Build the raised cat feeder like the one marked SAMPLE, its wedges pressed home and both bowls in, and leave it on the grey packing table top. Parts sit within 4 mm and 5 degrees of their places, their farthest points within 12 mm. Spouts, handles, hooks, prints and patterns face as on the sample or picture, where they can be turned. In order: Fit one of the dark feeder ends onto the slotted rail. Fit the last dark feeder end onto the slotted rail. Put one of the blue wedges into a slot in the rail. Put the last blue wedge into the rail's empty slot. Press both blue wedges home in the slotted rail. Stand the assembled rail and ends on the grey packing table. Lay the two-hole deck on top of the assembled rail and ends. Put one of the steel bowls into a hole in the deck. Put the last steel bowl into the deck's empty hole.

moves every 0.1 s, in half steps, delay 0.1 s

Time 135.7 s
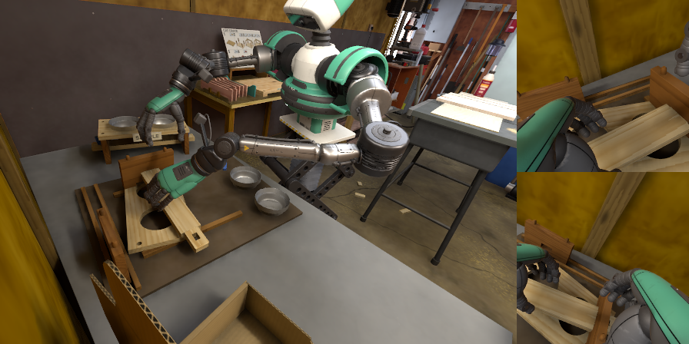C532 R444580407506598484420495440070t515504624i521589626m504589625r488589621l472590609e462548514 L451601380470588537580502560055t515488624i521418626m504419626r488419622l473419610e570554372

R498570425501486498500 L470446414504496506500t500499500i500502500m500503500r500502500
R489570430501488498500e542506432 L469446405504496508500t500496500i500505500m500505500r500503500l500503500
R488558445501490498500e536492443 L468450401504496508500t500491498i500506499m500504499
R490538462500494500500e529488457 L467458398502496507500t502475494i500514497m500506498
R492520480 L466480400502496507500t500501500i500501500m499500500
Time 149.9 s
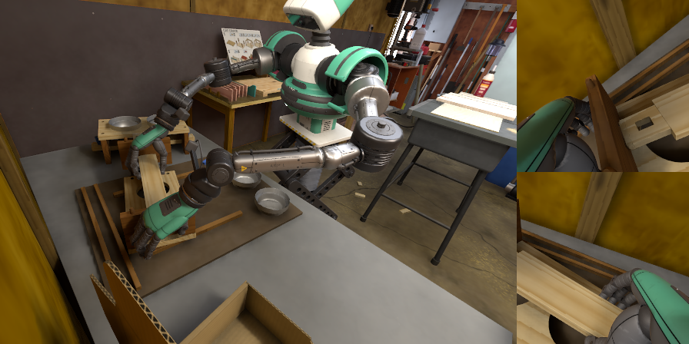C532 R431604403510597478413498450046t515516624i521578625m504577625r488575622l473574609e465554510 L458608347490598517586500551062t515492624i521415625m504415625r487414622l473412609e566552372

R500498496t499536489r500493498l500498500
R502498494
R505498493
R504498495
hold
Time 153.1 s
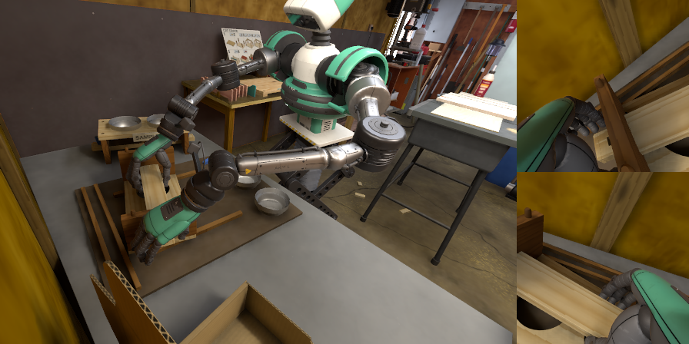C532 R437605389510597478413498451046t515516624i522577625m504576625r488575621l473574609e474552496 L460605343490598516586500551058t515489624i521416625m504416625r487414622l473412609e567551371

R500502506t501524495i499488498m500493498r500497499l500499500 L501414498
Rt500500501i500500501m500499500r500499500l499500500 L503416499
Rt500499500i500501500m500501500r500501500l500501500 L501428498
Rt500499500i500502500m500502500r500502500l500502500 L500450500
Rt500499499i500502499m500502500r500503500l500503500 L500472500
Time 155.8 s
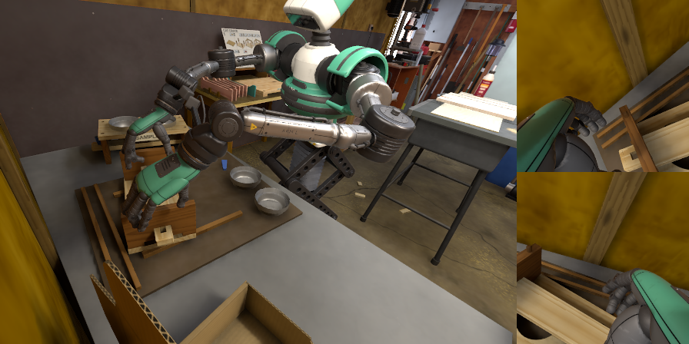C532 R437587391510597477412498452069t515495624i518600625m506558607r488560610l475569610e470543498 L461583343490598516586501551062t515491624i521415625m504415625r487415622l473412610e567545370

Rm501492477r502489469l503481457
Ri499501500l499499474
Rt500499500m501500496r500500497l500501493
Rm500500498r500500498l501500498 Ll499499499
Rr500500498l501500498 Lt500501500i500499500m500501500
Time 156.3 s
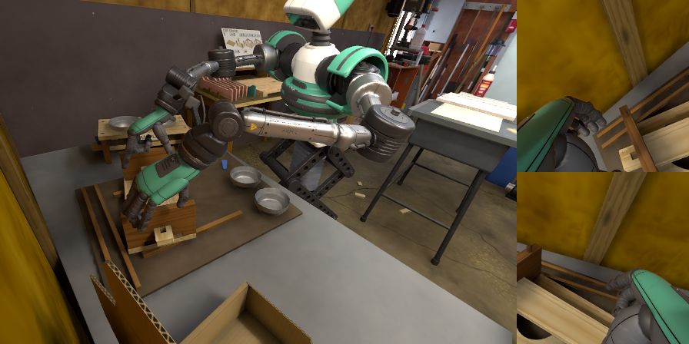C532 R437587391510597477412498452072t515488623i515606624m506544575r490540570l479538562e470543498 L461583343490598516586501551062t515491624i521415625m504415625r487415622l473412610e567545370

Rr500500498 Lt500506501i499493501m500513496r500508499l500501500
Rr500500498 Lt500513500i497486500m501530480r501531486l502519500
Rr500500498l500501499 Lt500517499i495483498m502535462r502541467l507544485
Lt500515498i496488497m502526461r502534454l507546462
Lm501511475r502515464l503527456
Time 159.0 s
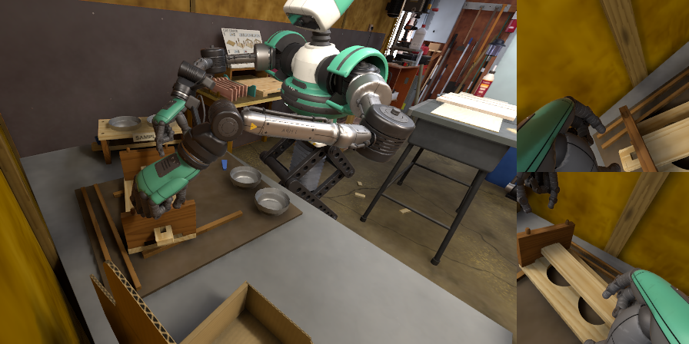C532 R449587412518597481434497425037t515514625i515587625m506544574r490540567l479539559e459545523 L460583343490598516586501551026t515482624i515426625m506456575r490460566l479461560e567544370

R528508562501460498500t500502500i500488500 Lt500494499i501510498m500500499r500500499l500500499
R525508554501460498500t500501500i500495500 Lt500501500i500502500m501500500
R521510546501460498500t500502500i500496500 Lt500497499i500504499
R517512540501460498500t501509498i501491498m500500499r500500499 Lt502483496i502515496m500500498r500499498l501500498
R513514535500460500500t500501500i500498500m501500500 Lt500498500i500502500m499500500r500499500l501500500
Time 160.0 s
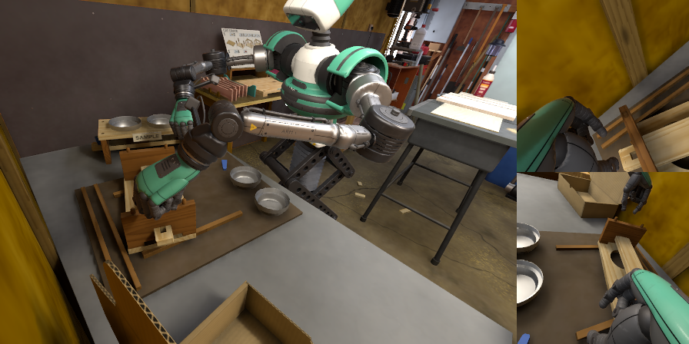C532 R458593434525597498498498400021t515522624i515571625m506543574r490540566l479539559e457551542 L460583343490598516586501551018t515476625i515430626m506456574r490460566l478461559e567545370

R509516522500460500500
R508516524500460500500
R508516524500460500500
R508516524502460501500
R508518524502460501500
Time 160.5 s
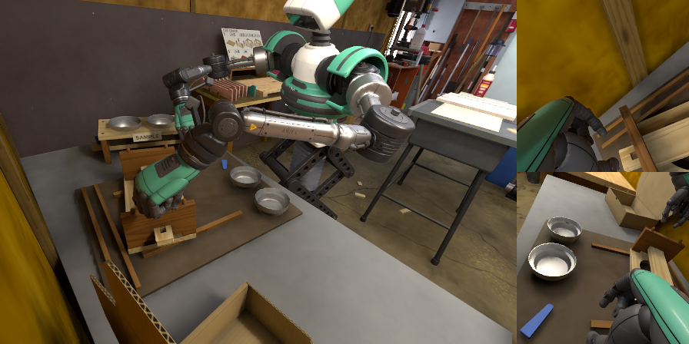C532 R460598440524597507532499405022t515521624i515572626m506543574r490540566l479539559e458555540 L460583343490598516586501551019t515477625i515430626m506456574r490460566l478461559e567545370

R510516525502460501500
R510516525500460500500e502500484
R510516525500460500500
R508516524502460501500
R510518525502460501500
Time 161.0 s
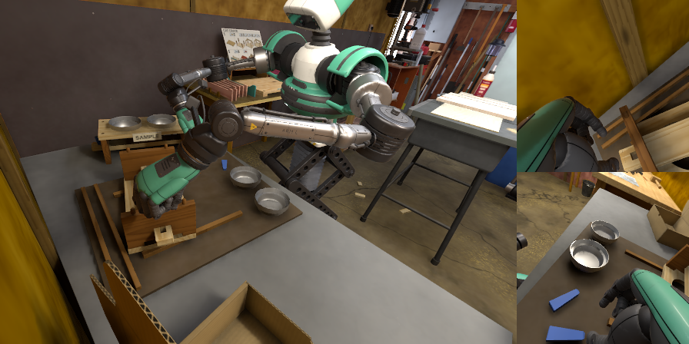C532 R462602447520597515563499422022t515521624i515572626m506543574r490540566l479539559e459556536 L460583343490598516586501551019t515477625i515430626m506456574r490460566l478461559e567544370

R509516522502462501500
R506514519500470500500
R506508513500478500500
R504504508
R501500503502496501500
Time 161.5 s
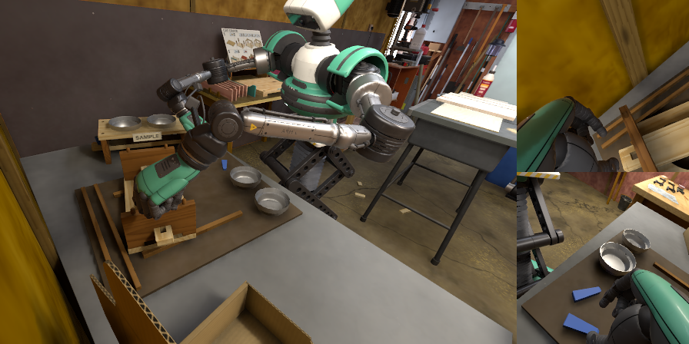C532 R464605452515597520581500441022t515521624i515572626m506543574r490540566l479539559e460557533 L460583343490598516586501551019t515477625i515430626m506456574r490460566l478461559e567545370

hold
hold
hold
R500506500500498500500
R501516498
R501532498501496498500
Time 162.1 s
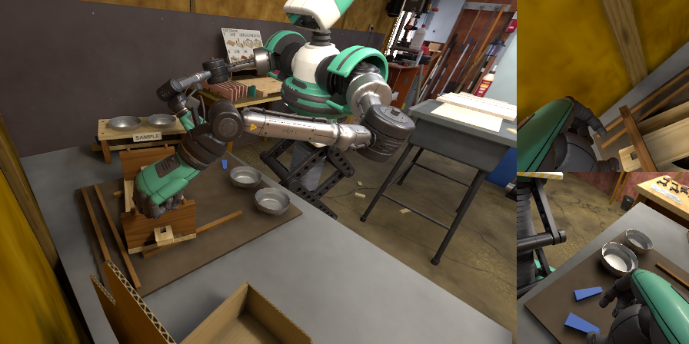C532 R464606452514597521581501442022t515521624i515572626m506543574r490540566l479539559e460557532 L460583343490598516586501551019t515477625i515430626m506456574r490460566l478461559e567545370

R499542497499494497500
R500544500
R500540500
R500532500e502506494
R500524500
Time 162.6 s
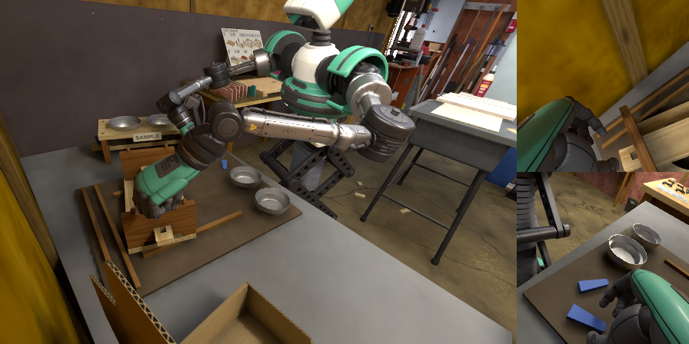C532 R464615452515597521583499445022t515521624i515572626m506543574r490540566l479539559e462561529 L460583343490598516586501551019t515477625i515430626m506456574r490460566l478461559e567545370

R500512500
hold
Rt500503500i500497500
Rt500505500i500494500
hold
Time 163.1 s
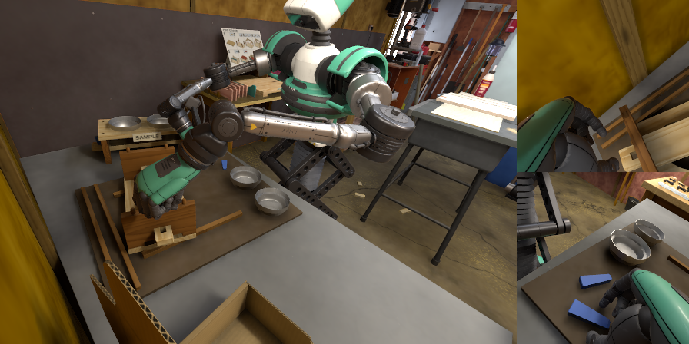C532 R463618451514597521583500445021t515522624i515571626m506543574r490540566l479539559e462562529 L461583343490598516586501551019t515477625i515430626m506456574r490460566l478461559e567545370

Ri500494500
Rt499504500i500494500
Rt499504500i500494500
Rt499505500i500494500
Rt500505500i501494500
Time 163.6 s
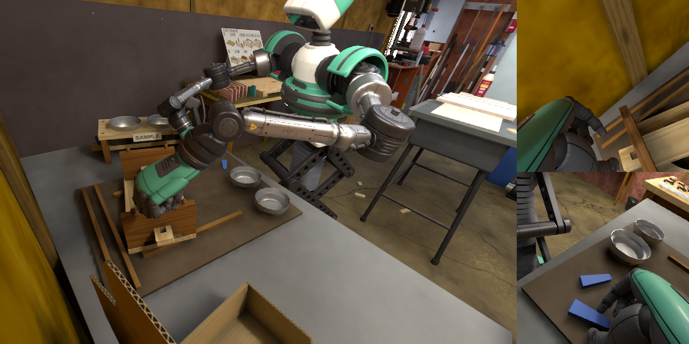C532 R463618451514597521583500445012t516526625i515561626m506543574r490540566l479539559e462562529 L461583343490598516586501551019t515477625i515430626m506456574r490460566l478461559e567545370

Rt499506500i501494500
Rt499506500i501494500
Rt499507499i501494499
Rt499505498i500496498
Rt500509497i501492497m500500498r500500499l500500499
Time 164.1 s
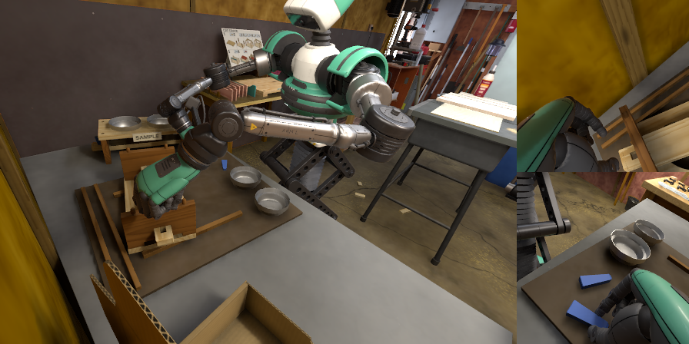C532 R463618451514597521583500445006t516529625i516555626m506543574r490540566l479539559e462562529 L461583343490598516586501551019t515477625i515430626m506456574r490460566l478461559e567545370

Rt501513496i502488495m500500497r500500497l500500497
Rt501514496m500500497
Rm500500497r500500497l501501497
Rm500500497r500500497l501501498
Rm500500497l501501498 L500498511499500504500
Rm500500497r500500497l500500498 L500496523499502508500
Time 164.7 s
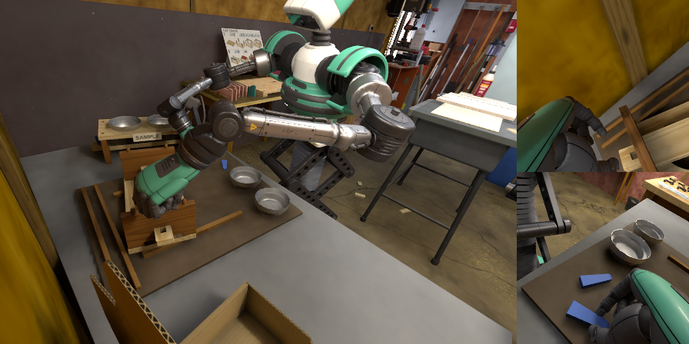C532 R463618451514597521583500445004t516530624i516554625m506544570r490540562l479540555e462562529 L460583343490598516586501551019t515477625i515430626m506456574r490460566l478461559e567545370

L500494547497504514500
Rm500500497r500501497l500500498 L499492566495508519500e544496495
L499490589495510526500
R502498501m500500497l500501498 L499488602493512530500
R500488500r499501498 L499488608495514532500
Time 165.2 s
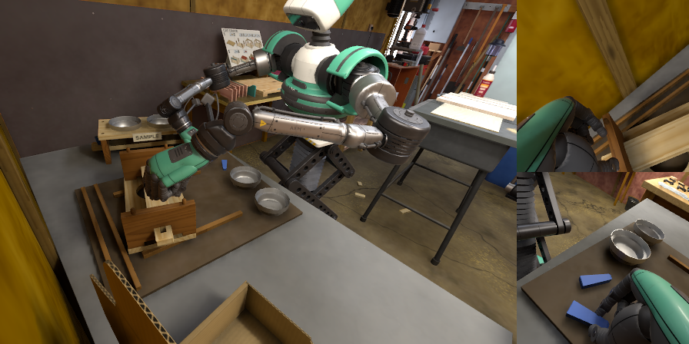C532 R463618451515597521583500445004t516530624i516555626m506544566r490541558l479540552e462562529 L460581355477597513587514547019t515477625i515430626m506456574r490460566l478461560e576544369

R500474500t501511497i502490496m500501498l500501499 L498488610495514532500
R498452499500502500500t500507499i501493498r500501499 L500488611495514532500
R496436500501504498500t501506499i501494498m500500501r500501501l500500501 L499490613493514531500
R482432498505512493500r500500502l501499502 L500490611493514531500
R469438497507522488500m500500502 L500490611492514533500
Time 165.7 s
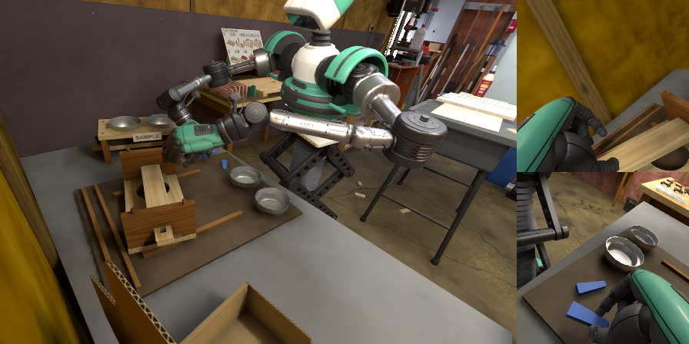C532 R463610451515597521583499444005t515530625i516555626m506545564r490542557l478541551e461559530 L458578383453588511584541535019t515477625i515430626m506456574r490460566l478461560e585546370

R459446496506528483500m500500502r500500502 L501490607494514534500
R455452494506532483500e495478496 L502492605492516533500e497538508
R453454494507534481500 L503492603492516533500e490544511
R453456495509534482500 L503492601491516535500
R453456495509534482500 L504494599491514535500
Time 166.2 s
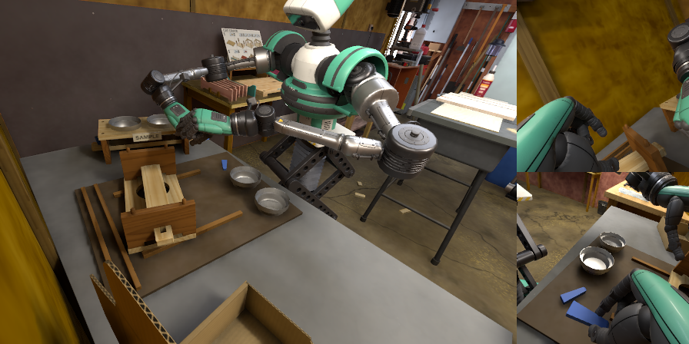C532 R454596450533592520566493425005t516530625i516555626m506544566r490542559l479540553e459554529 L458575410432572512573565521019t515477625i515430626m506456574r490460566l478461560e585555372

R453456494508532484500 L505492598489514534500
R455456496507532481500 L505492598489514534500
R455456496507534481500 L505492598490516533500e481574540
R456458497506534483500 L503494591491514531500e481566540
R459460496507530486500 L501494577492512527500
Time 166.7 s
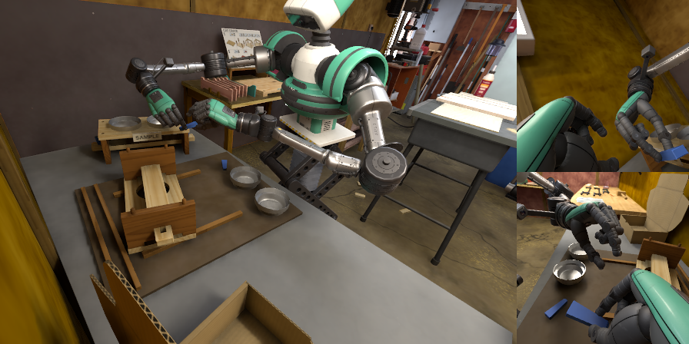C532 R443585449553584513540489409005t516530625i516555626m506544566r490542559l479540553e459550526 L458573435416551517553585506019t515477625i515430626m506456574r490460566l478461560e581573379

R469470497507522488500 L502496554495508519500
R479480499503514491500 L503498533498506512500
R489490500501508496500 L501498515
hold
hold
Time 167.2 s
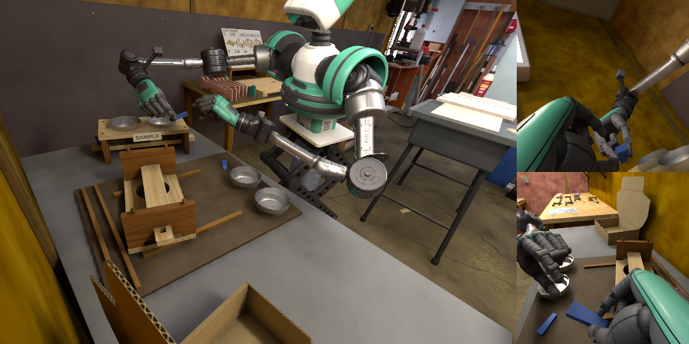C532 R436578448562578506523490403005t516530625i516555626m506544566r490542559l479540553e459547524 L458572447410539521540592500019t515477625i515430626m506456574r490460566l478461560e579583386

hold
L501500498499500502500
hold
Rt501507498i501493498l500500501 L497500501498502499500
Rt501508498r500500499 L492500504494504498500
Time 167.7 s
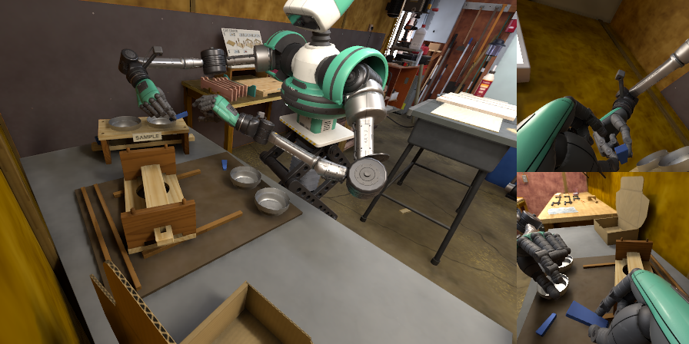C532 R437578448562578506522490403005t516530625i516555626m506544566r490542559l479540553e459547525 L458572447410538521539592500019t515477625i515430626m506456574r490460566l478461560e579583387

Rm500500499l500501500 L483502505487506495500
Ri501492497 L475504506481508495500
L468508507481510495500
L467512509487508495500
L471512509
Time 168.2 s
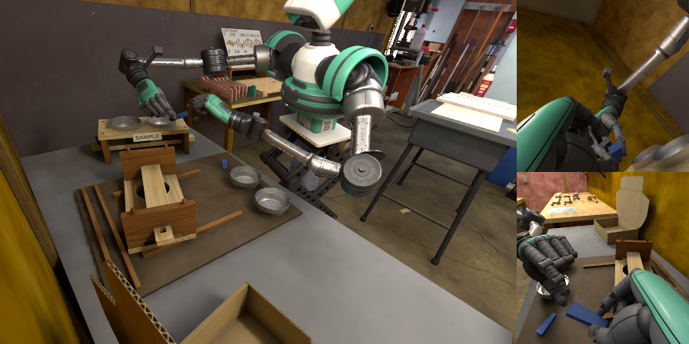C532 R436578448562578506522490403005t516530624i516555626m506544566r490542559l478541553e459547525 L453573449413544521542590486019t515477625i515430626m506456574r490460566l478461560e573580384

L476510506
L485508505
hold
hold
L501500498
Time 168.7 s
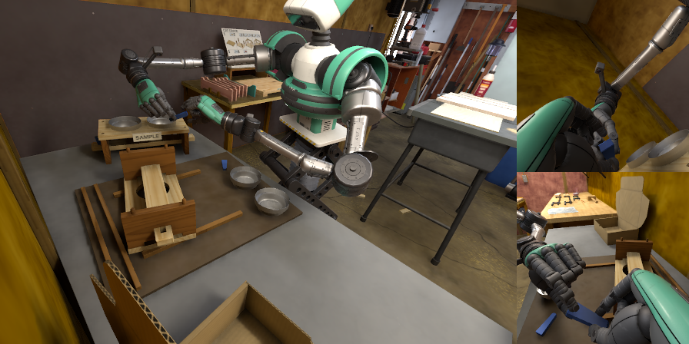C532 R436578448562578506522490403005t516530624i516555626m506544566r490542558l478541553e459547525 L448575450414545522543589484019t515477625i515430626m506456574r490460566l478461560e568581386

Lt500492500i500506500
hold
Lt500493500i500506500
Lt499494500i500507500
Lt499494500i500506500
Lt500494500i501507500
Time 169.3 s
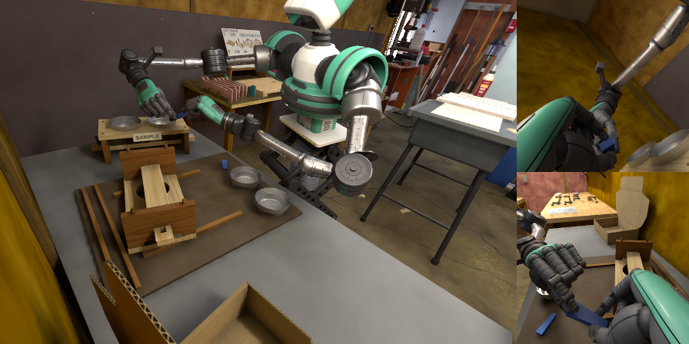C532 R436578448562578506522490403005t516530624i516555626m506544566r490542558l478541553e459547525 L448575450414545522543589484005t515467625i515439626m506457574r490460566l478461560e569581386

Lt500494499i501507499
Li501505498
Lt501490496i502510496m500500498r500500498l501500499
Lt501485494i502514494m500500497r500500497l501500497
Lt501485494i502515494m500500497
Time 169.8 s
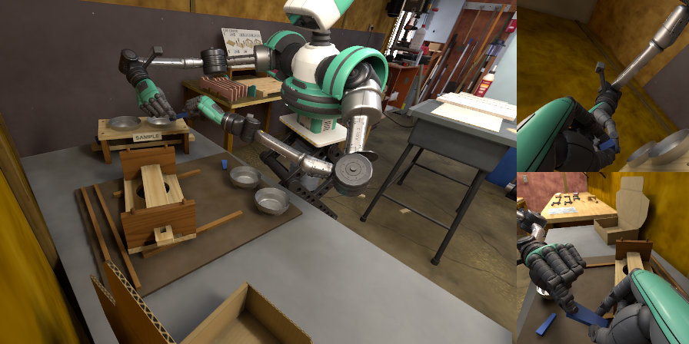C532 R437578448562578506522490403005t516530624i516555626m506544566r490542558l478541553e459547525 L448575450414545521543589484000t515464625i516442626m506456573r490460565l479461559e569581386

Lm500500497r500500497l501500497
Rt501504499i501496499 Lt502486495m500500497r500500497
Rt500501500i500501500 Lm500500497r500500497l500500498
Rt500499500 Lm500500497r500500497l500500498
Rt500499500i500502500
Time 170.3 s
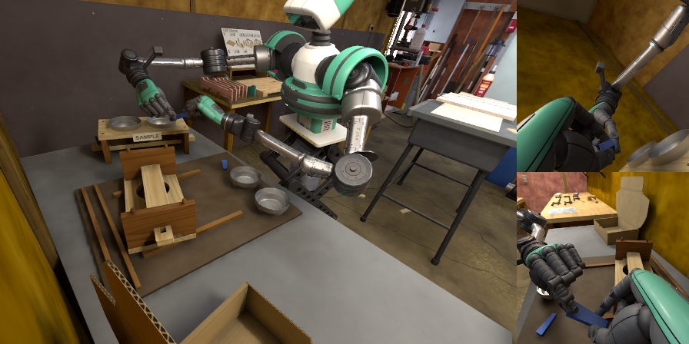C532 R437578448562578506522490403007t516529625i516556626m506544566r490542558l478541553e459547525 L448575450414545522543589484000t515464624i516443625m506456568r490460560l479461555e569581386

Rt500498500i500502500 Lm500500497r500499497l500499498
Rt500497500i499503500
Rt500493500i499511500m500500502r500500502l500499502 Lm500500497l500499498
Rt500491500i499514500l500498503 Lr499499499
Rt499494500m500498505l500499502
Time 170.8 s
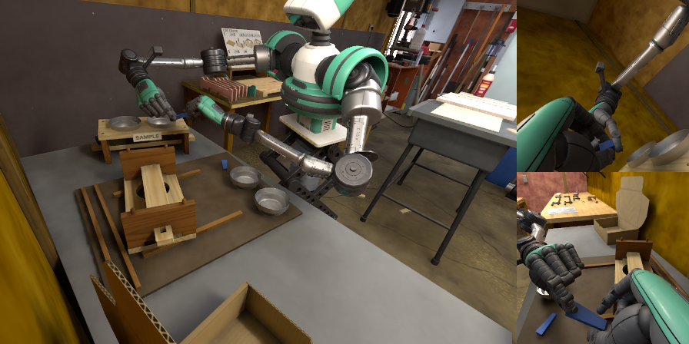C532 R436578448562578506522490403016t516523625i515564626m507544567r490542560l478541554e459547525 L448575450414545522543589484000t515464624i516443625m507456564r491459557l479459552e569581386

Rt500499500r500500502l500500502 Lm500499499r499499499l500499499
Rt500502500m500499504
Rr500500502l500500502
Rm500500502r500500502 L506496500r500498499
Rm500501502l501500502 L516490502
Rr500500502 L530486498
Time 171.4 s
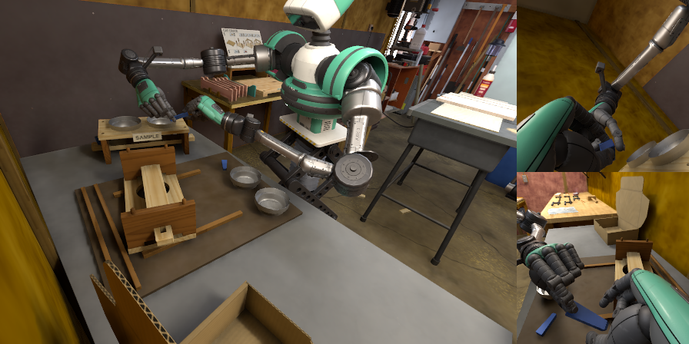C532 R436578448562578506522490403021t516521625i515572626m507542572r490542563l478540558e459547525 L449575450414545522543589484000t515464624i516443625m507455563r490458556l478458551e569581386

Rl501500501 L539482493501498498500
Rr500499501l500499501 L536482473503496491500e529458468
Rm500500501r500499501 L520488446508494484500e527442461
L507494417513492477500
Rr500499501 L502496396517490472500
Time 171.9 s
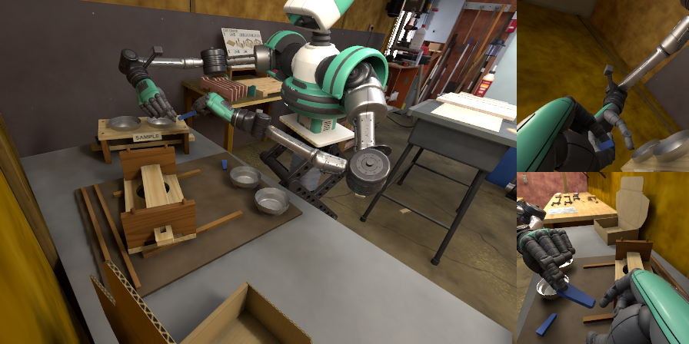C532 R437578448562578506522490403022t516521625i515572626m507543574r490541565l478539560e459547525 L456572445416550521548587488000t515464624i516443625m507455563r490457556l478458551e575573379

L503496386518490468500
L502496384519488466500
L502496384517488466500
L502496384517488466500
L503496388516488468500
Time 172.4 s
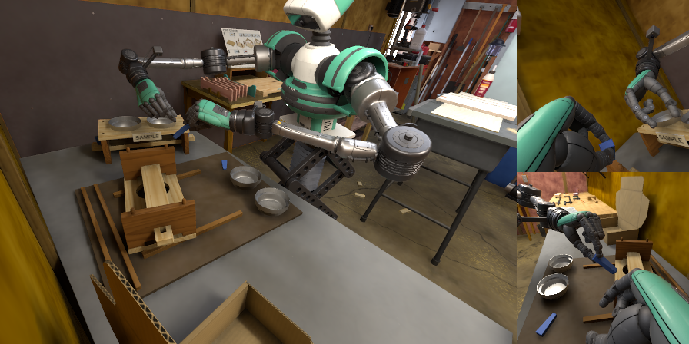C532 R437578448562578506522490403022t516521625i515572626m507543574r490540566l478539560e459547525 L457572417429567523570572505000t515464624i516443625m507455563r490457556l478458551e584553371

L503498399517490472500
L502498409515490476500
L502496413513490475500e501446496
L501494415513490475500
L503494411513490475500
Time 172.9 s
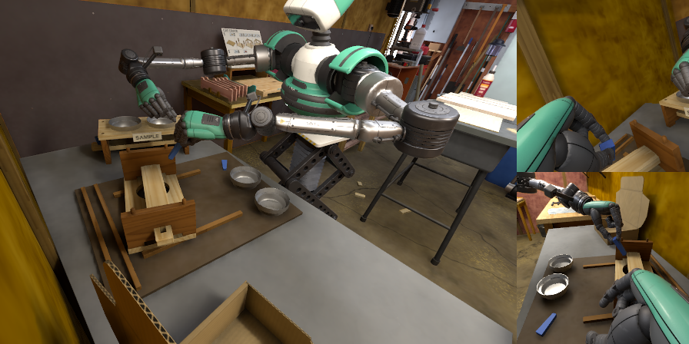C532 R437578448562578506522490403022t516521625i515572626m507543574r490540566l478539560e459547525 L458572392445579527583551520000t515464624i516443625m507455563r490457556l478458551e588538369

R500498500 L502498403514490473500
L501498392515490469500
L502496386519490466500
L502496386519490466500
L502498390518488468500
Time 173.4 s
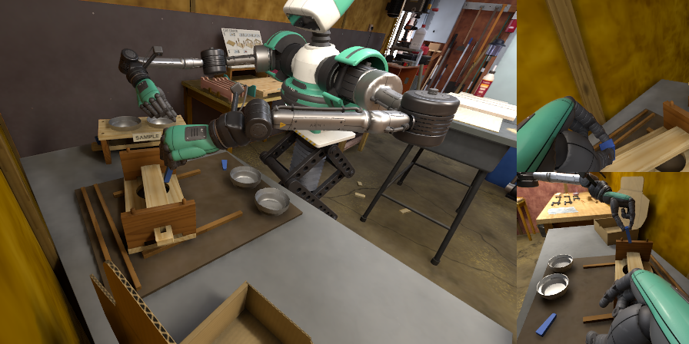C532 R437578448562578506522490403022t516521625i515572626m507543574r490540566l478539560e459547525 L460571367462586534591526534000t515464624i516443625m507455563r490457556l478458551e583534369

L501500398515488471500
L501514422510490478500
L502528449507494486500
L501538475
L499532491
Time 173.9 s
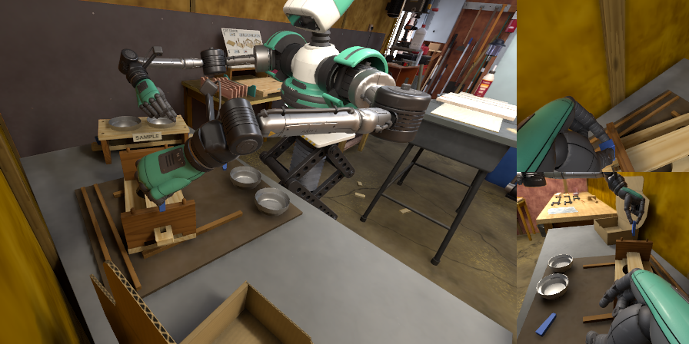C532 R436578448562578506522490403022t516521625i515572626m507543574r490540566l478539560e459547525 L460574346478587544591502542000t515464624i516443625m507455563r490457556l478458551e570533369

L500520500
hold
hold
hold
L499506504503502499500t503486495
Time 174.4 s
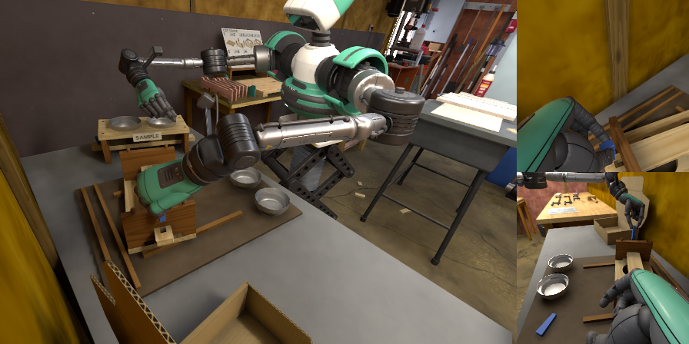C532 R437578448562578506522490403022t516521625i515572626m507543574r490540566l478539560e459547525 L460579345479587544591501542000t515464624i516443625m507455563r490457556l478458551e569535370

L495514507504508500500
L491528512506514500500
L491536512508516501500
L494540511506512500500e473514505
L496534505504506500500
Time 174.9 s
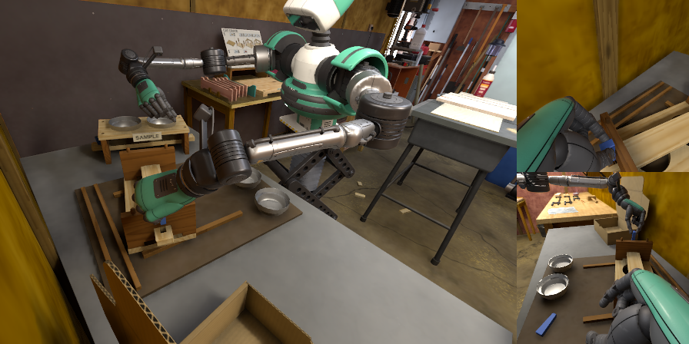C532 R437578448562578506522490403022t516521625i515572626m507543574r490540566l478539560e459547525 L459585347483585550594499534000t515464624i516443625m507455563r490457556l478458551e564538370

L499524502
L502520501
L502514501
L500510500
hold
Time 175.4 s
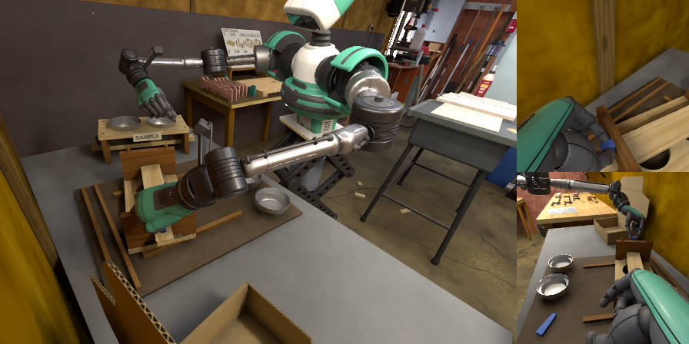C532 R437578448562578506522490403022t516521625i515572626m507543574r490540566l478539560e459547525 L459590347484584551594499533000t515464624i516443625m507455563r490457556l478458551e562540371

hold
hold
Rt500502500i500498500 Lt501493498i501507498
Lt499500500i500500501
Lt500501500i500499500
Lt500502500i500499499
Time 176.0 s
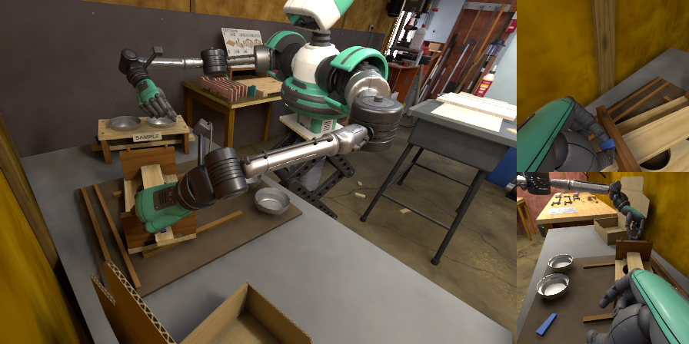C532 R437578448562578506522490403019t516523625i515571626m507543574r490540566l478539560e459547525 L459590347484585551594499533002t515465624i516441626m507455563r490457556l478458551e562540371

Lt500502500i500498499
Lt500502500i499497500
Lt500508500i499491500m500502503r500502504l500501503
Lm500502505
Lm500501508r500502507l501502506
